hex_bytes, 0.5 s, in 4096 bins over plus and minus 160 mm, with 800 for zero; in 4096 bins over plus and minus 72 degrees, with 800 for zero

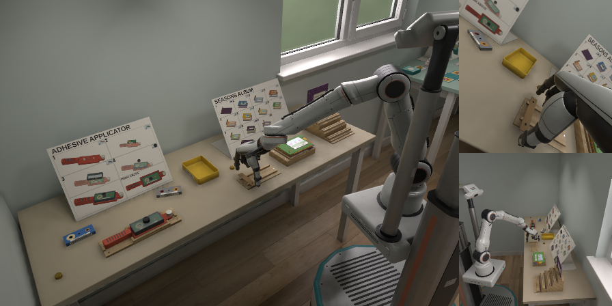R 39 879 1182, -3 100 2, -58 -4 81, 81, tips 21 -4 177, 22 136 178, 9 62 105, -14 57 94, -30 55 84. Base. Camera 924, -2 54 84, 100 4 0

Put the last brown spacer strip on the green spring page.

7F77FF8998067F1800680800800800800800800800800800800800800800800800800800800
